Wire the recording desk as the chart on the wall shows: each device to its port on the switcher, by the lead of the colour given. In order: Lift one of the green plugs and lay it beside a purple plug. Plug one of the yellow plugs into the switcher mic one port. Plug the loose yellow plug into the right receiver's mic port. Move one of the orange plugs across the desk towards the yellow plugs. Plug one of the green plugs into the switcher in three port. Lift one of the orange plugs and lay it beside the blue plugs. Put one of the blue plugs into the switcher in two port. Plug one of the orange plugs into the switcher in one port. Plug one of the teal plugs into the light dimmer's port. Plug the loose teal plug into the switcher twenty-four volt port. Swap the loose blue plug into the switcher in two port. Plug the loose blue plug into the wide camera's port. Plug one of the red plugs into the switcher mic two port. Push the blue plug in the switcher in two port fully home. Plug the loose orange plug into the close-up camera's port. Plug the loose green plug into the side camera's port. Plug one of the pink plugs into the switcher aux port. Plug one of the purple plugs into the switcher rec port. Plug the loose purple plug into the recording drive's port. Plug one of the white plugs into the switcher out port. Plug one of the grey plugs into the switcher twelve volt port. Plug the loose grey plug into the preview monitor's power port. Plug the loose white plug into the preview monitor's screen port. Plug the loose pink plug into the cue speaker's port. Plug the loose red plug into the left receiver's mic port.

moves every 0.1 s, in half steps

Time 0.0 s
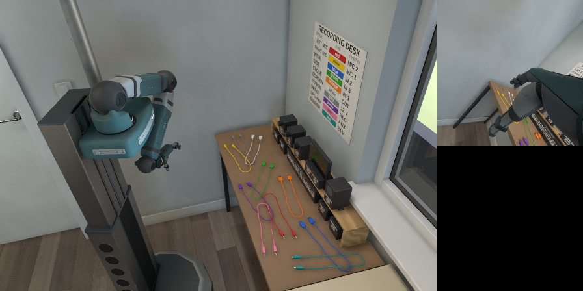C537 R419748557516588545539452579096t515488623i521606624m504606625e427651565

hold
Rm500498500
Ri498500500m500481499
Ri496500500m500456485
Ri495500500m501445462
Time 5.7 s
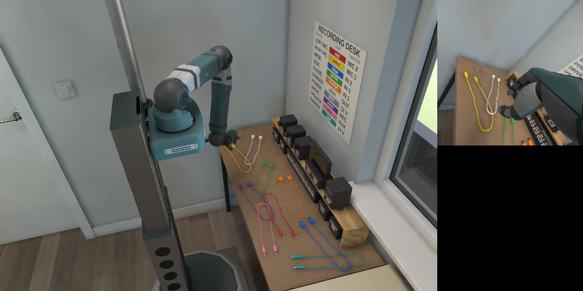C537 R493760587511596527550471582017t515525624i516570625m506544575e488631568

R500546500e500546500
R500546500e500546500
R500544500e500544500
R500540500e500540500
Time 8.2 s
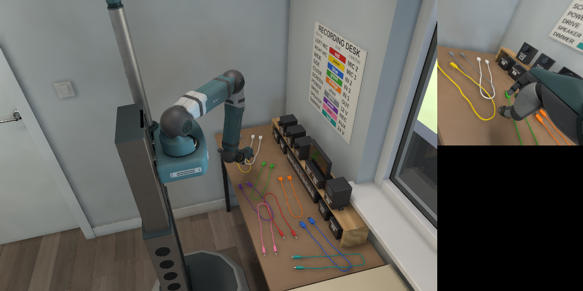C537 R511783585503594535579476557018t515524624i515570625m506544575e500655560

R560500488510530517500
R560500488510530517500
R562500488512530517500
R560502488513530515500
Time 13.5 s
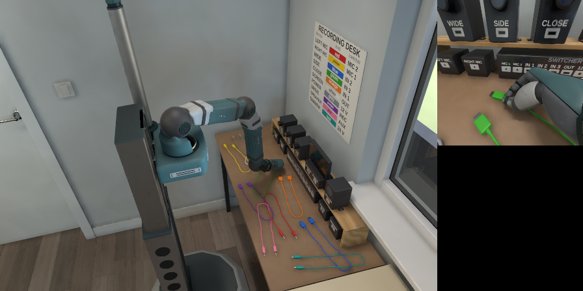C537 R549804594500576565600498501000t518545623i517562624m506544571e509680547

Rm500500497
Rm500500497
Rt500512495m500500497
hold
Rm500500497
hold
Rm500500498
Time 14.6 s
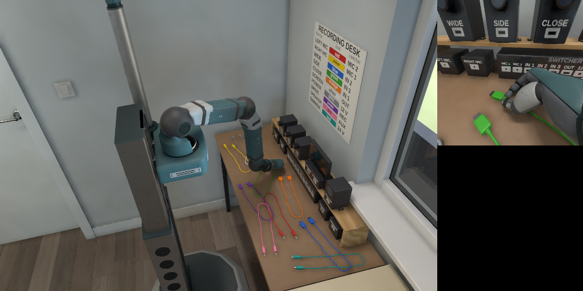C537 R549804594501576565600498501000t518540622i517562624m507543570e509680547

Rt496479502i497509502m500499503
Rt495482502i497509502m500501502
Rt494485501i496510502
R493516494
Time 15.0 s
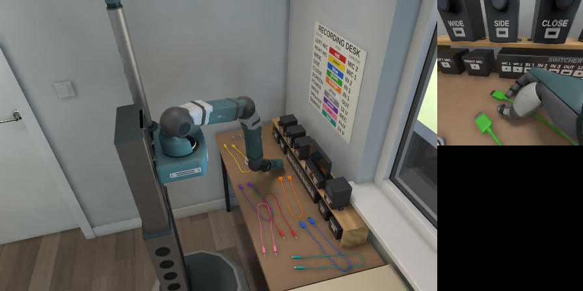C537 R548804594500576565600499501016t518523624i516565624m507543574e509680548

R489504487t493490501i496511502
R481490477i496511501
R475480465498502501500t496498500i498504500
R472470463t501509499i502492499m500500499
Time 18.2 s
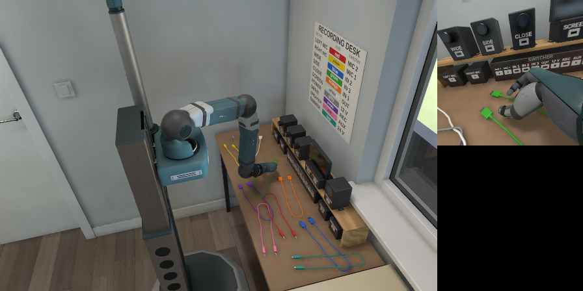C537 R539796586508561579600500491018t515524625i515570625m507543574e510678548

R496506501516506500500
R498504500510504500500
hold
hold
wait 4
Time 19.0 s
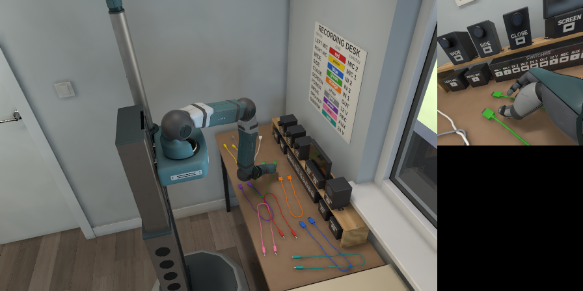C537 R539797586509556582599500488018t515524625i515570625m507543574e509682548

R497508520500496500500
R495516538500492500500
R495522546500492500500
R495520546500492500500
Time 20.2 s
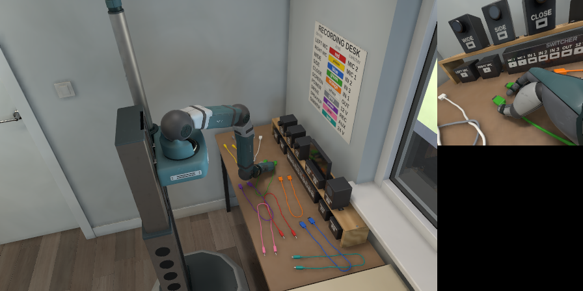C537 R537804599504555583600499496014t518527625i516568626m507543574e503690550

Rt498506499i499494499
Rt497506499i499494499
hold
Rt498504500i499494500
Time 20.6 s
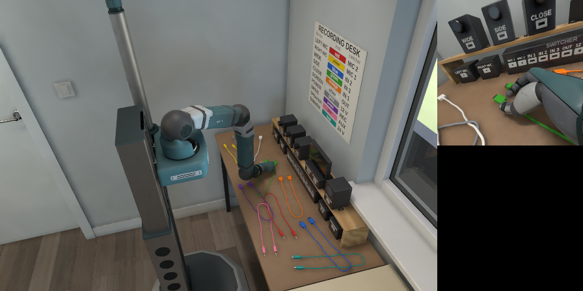C537 R538804599504555584600499496008t517532624i516566626m507543574e503690550

Rt498504500
Rt498504500i500493499
Rt498505500i500491499
Rt498505500i500490499
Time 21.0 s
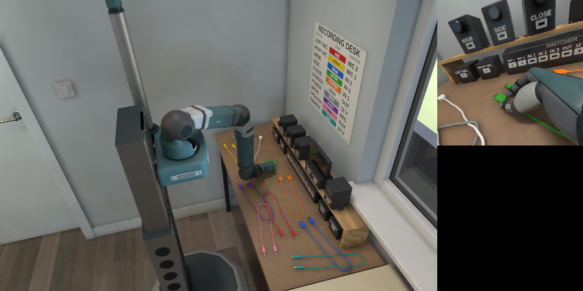C537 R538804599504555584600499496004t517535625i516564627m507543574e503690550

Rt498506500i500493499
Rt498507498i500490497
Rt499515495i502481494m500500497
Rt500521492i503475491
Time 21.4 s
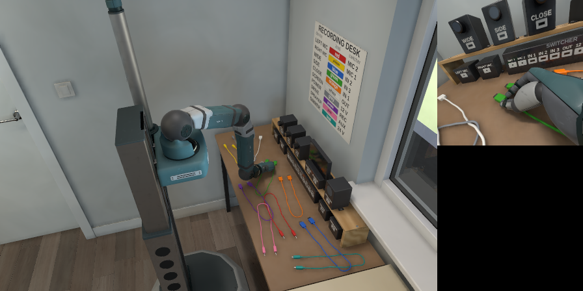C537 R538804599504555584600499496000t517538625i517562627m507543573e503690550

Rt500521492i503474491m500500497
Rm500500497
Rm500500497
Ri501475490m500500497
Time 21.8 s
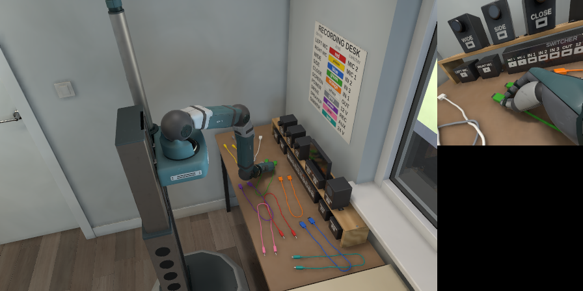C537 R537804599504555583600499496000t519539625i518561627m507544569e503691550

hold
Rm500500497
hold
Rm500500497
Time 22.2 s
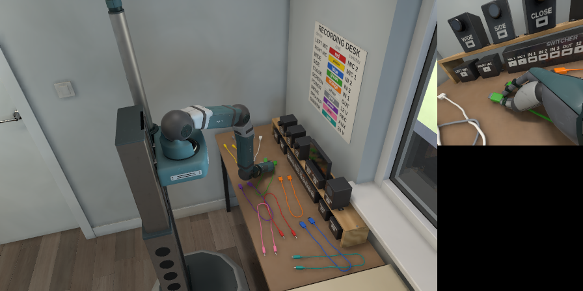C537 R537805599503555583600500496000t520540625i526560628m507544566e502691551

hold
Rm500501498
Rt497511496i493482493m500500501
Rt496496499i491496497m500500506
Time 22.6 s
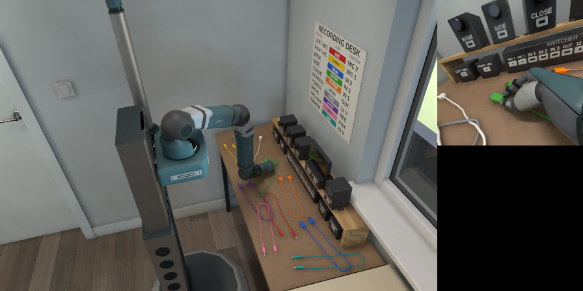C537 R537805599503555583600500496000t519539625i522561628m507544565e502690551

Rt496486500i492506498
Rt495484500i496508498m500500506
Rt496485500i497510498m499500506
Rt495487500i496510499
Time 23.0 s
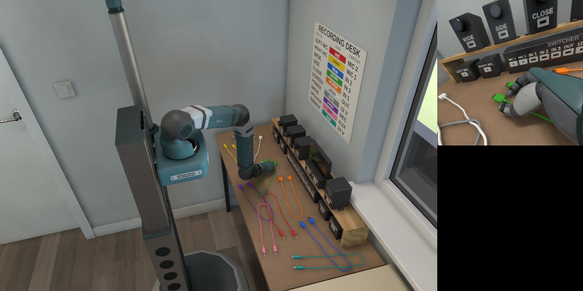C537 R537804600503555583600499497013t518527624i517566624m506543573e502691551

Rt494490500i496509500
R497506493t494492500i496508501
R491494486t497503500i499503501m500500499
R485480476t498512499i500495500m500500497
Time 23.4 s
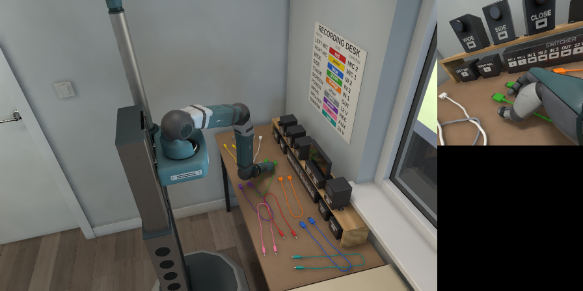C537 R536803598503556583600500496019t515523624i515570624m506544574e503689551

R476470470t501520496i502485497
R471466464500500500500t502518496i502485497m500500497
R472474469t500492502i499506502m500500502
R481482477
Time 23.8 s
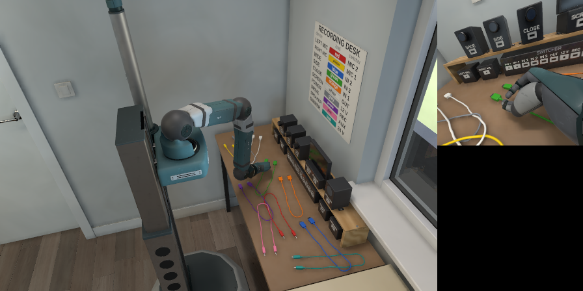C537 R531797591504556583600500496004t516534623i516563624m506543572e505683552

R488490489
hold
Ri500501500
R500502500500500500500
hold
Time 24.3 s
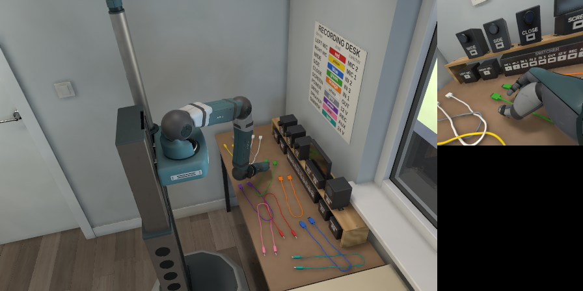C537 R530797590504556583600500496017t515524625i515569625m506543574e505682552

hold
hold
R494478499
R495456497498500500500
R521444499492500500500
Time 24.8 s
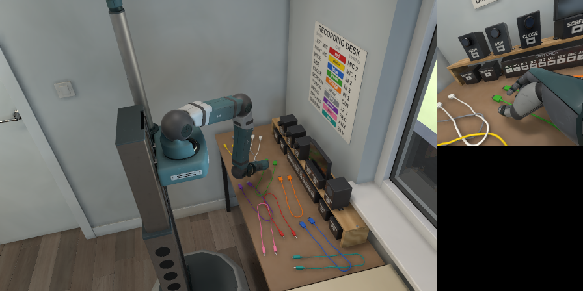C537 R529792590503556582600500496017t515524625i515569625m506543574e505677553

R553446500484502500500
R578466502477502501500
R588494502477502501500
R576522501481502502500
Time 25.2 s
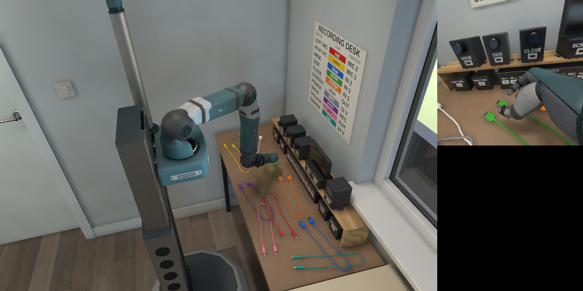C537 R543786590504567574600499495017t515524625i515569625m506543574e511665549

R558536499487502501500
R535538498
R519532498
R509520498498500500500
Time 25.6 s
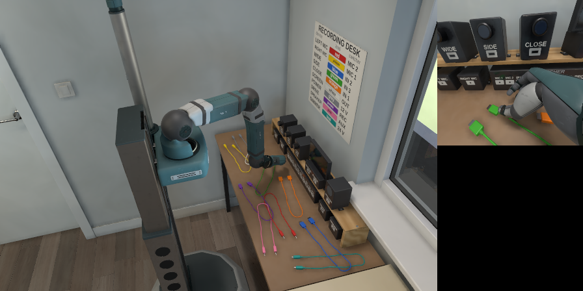C537 R551793590505571570600500494017t515524625i515569625m506543574e512671547

hold
hold
hold
hold
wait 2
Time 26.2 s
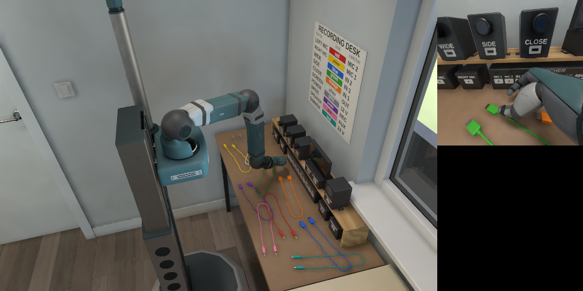C537 R552794590505572569600499494017t515524625i515569625m506543574e512671546

R495510513506500499500t500501500i500499500
R492520527513502499500
R490524535516502500500
R492524533515500499500
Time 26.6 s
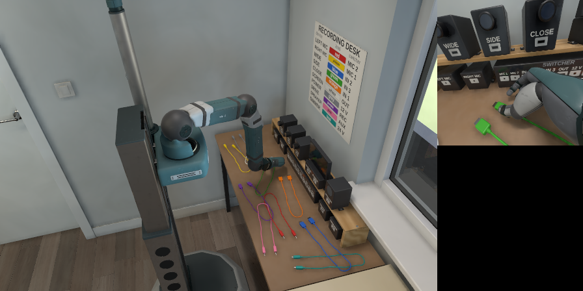C537 R550798596505566575600500493016t515525625i516569625m506543574e510678548

R492524525513500499500
R494522515508500500500
R498520508504500499500
R501516502
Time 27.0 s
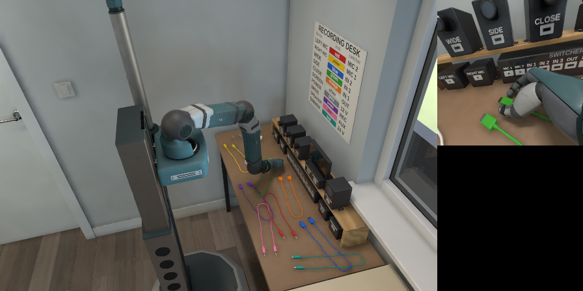C537 R550803599506562579600500493016t515525625i516569625m506543574e507685548

R500510498
hold
hold
R500500500t500506500i500495500
hold
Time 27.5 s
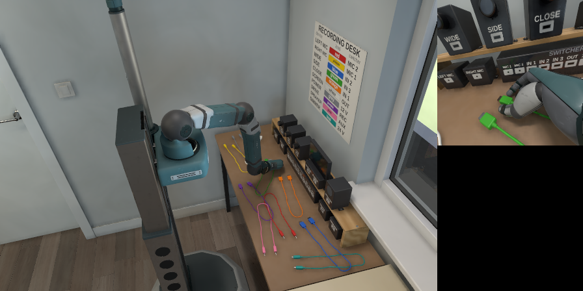C537 R550803599506562579600499493012t516528625i516566626m506543574e507687548

Ri500495500
Rt500505500i500495500
Rt500502500i500499500
Rt500506498i501493498m500500499
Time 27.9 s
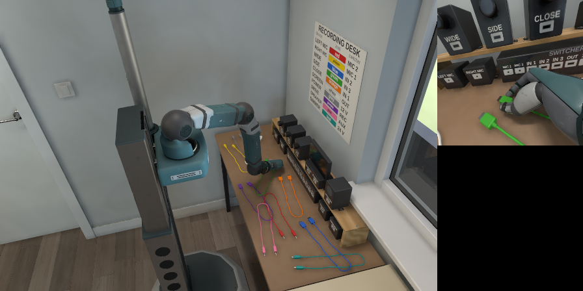C537 R550803599506562579600499493008t516531625i516564626m506543574e507687548

Rt501513495i502487495m500500497
Rt501518493i502482493
Rm500500497
Ri503483494m500500497
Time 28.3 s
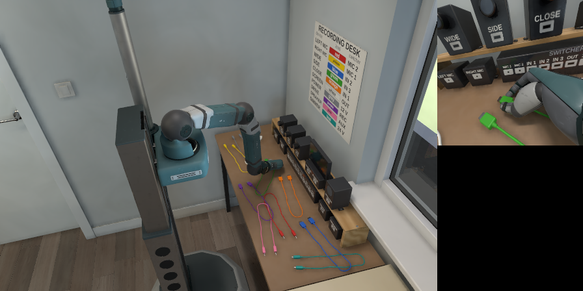C537 R550803599506562579600499493006t515532624i515562625m506544571e507687548

Rm500500497
Rt502517495m500500497
hold
Rm500500497
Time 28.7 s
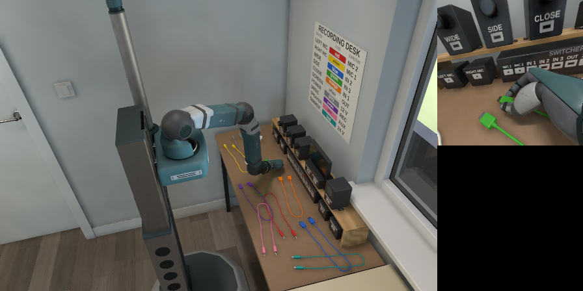C537 R550803599506562579600499493006t515532624i516562625m506544567e507687548

hold
R499496498m500500497
R495476495499500504500
R489454487494502507500
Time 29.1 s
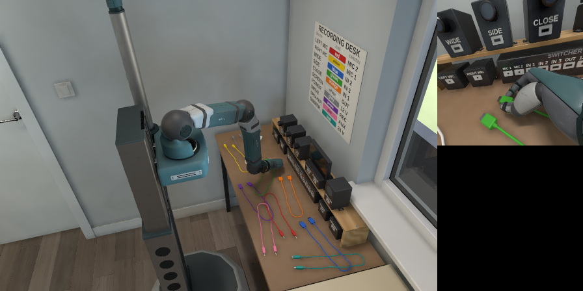C537 R549800598505562578600501493006t515532624i516562625m506544564e507684548

R483438469487502513500m500501498
R477434451480504522500
R474434443477506529500
R475434441474506531500
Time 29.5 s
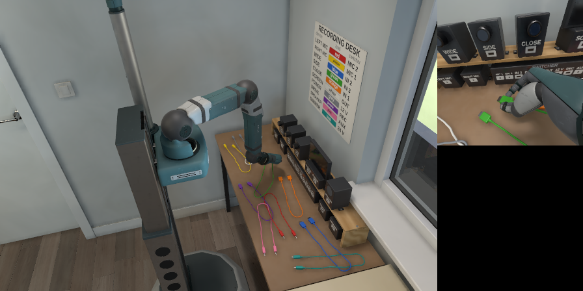C537 R544787588497573569598516488006t515532624i516562625m506545562e512662549

R475434441474506531500
R473434440474506531500
R473434440474506531500
R475434441476506531500
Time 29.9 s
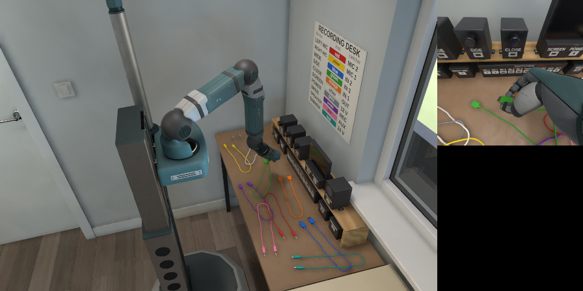C537 R538773574483581556592534479006t515532624i516562625m506545562e512638543

R475434439476508531500
R475434441476508533500
R478428445476504531500
R480420454477500529500
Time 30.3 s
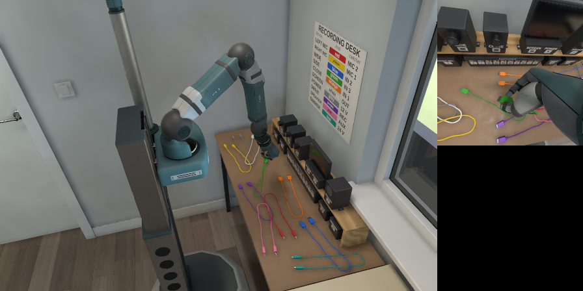C537 R533759562467584543582548468006t515532624i516562625m506545562e508618535

R484410465479494528500
R490400483482486525500t503517494
R495396503486478517500
R501394521489472510500
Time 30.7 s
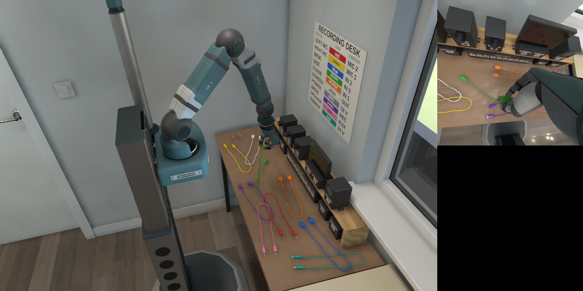C537 R530738559452583529578555471006t515533624i516562625m506545562e499602527

R506392536492466506500
R507394547495462503500
R508396551498460500500
R508396553498462500500
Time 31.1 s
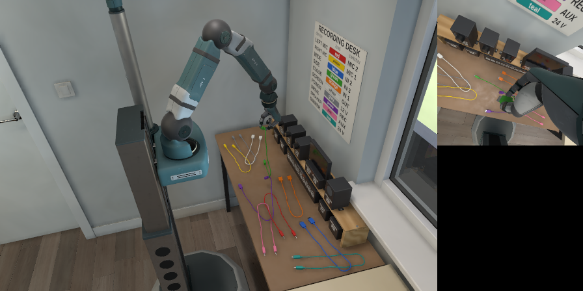C537 R531716568446583513583555491006t516533624i516562625m506545562e488593524

R508396551498462500500
R508398551498462500500
R508398551498464500500
R506398553498464500500
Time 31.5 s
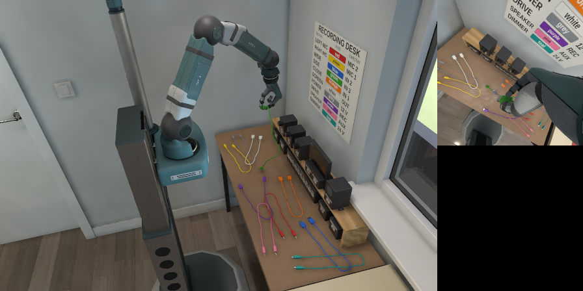C537 R533694578445584497583555513006t516533624i516562625m506545562e482589523

R507398551498464500500
R507398551498464500500
R507400551498464500500
R507400551498464500500
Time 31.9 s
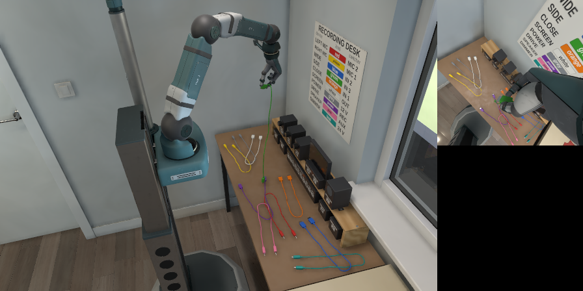C537 R535673588449584481577554534006t516533624i516562625m506545562e479589525

R505400550498464500500
R505398550498464500500
R507398549498466500500
R507402549498466500500
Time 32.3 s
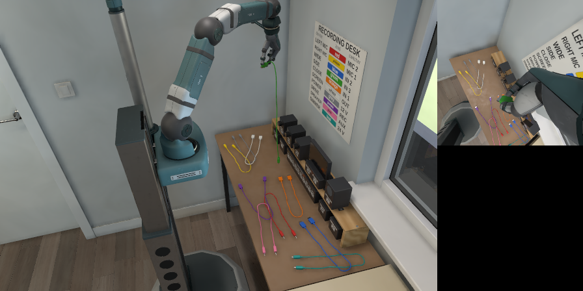C537 R536651598456584468566554552006t516533624i516562625m506545562e481592531

R505408546498468500500
R504416542499472498500
R503436531500478500500
R502458519498484500500
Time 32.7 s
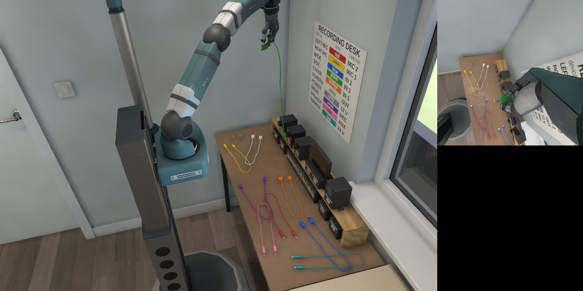C537 R537635606464584460556554563006t516533624i516562625m506545562e487603541

R502480509
hold
R500500500
hold
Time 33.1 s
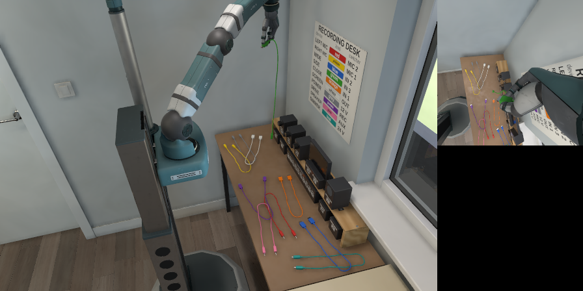C537 R538633606465584459554554564006t516533624i516562625m506545562e490607544

R500500500500500500500
hold
hold
hold
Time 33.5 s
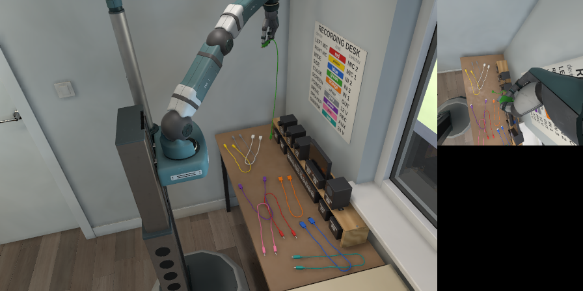C537 R538633606465584459554554564006t516533624i516562625m506545562e490607544

hold
hold
hold
Rt504517494
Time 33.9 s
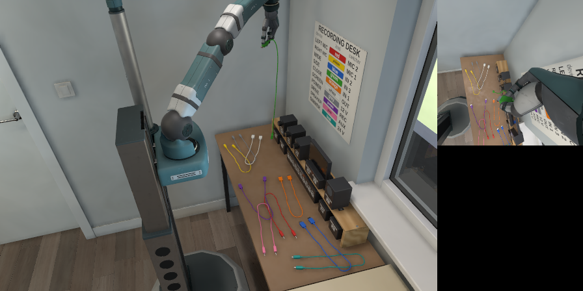C537 R538633606465584459554554564006t516533624i516562625m506545562e490607544

hold
hold
hold
hold
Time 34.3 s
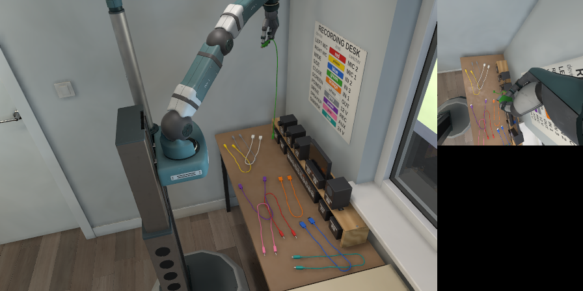C537 R538633606465584459554554564006t518533624i516562625m506545562e490607544

Rt501517494
hold
hold
hold
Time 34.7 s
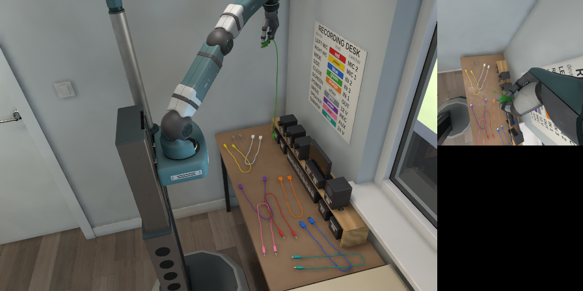C537 R538633606465584459554554564006t517533624i516562625m506545562e490607544

hold
hold
hold
hold
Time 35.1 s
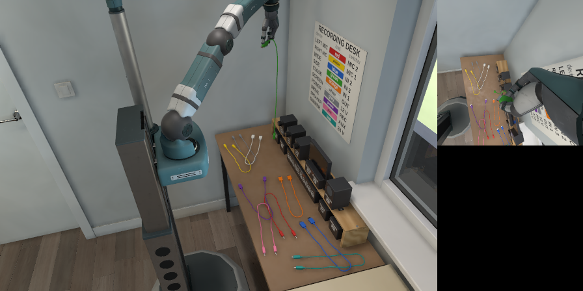C537 R538633606465584459554554564006t517533624i516562625m506545562e490607544

hold
hold
hold
hold
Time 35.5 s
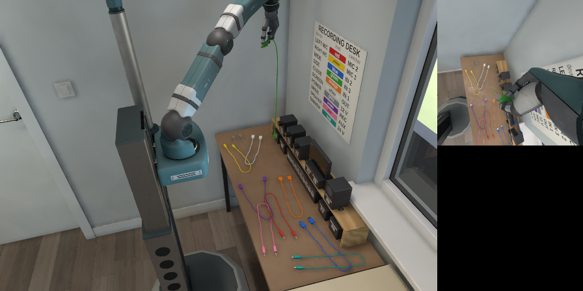C537 R538633606465584459554554564006t517533624i516562625m506545562e490607544

Rt500516495
hold
hold
hold
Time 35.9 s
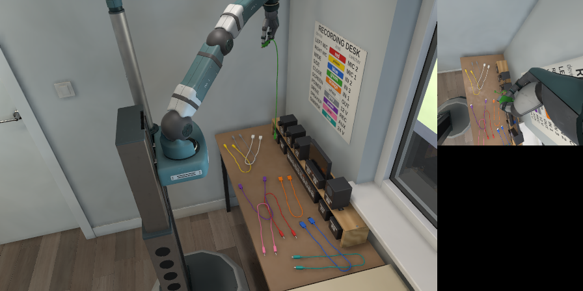C537 R538633606465584459554554564006t516533624i516562625m506545562e490607544

hold
hold
hold
hold
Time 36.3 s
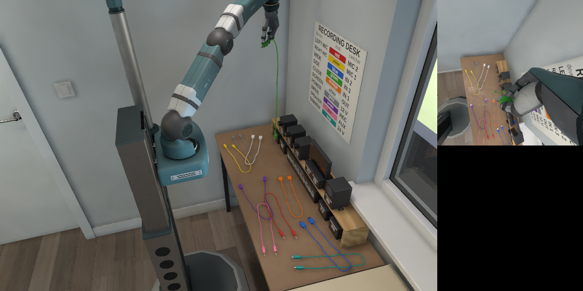C537 R538633606465584459554554564006t516533624i516562625m506545562e490607544

hold
hold
hold
hold
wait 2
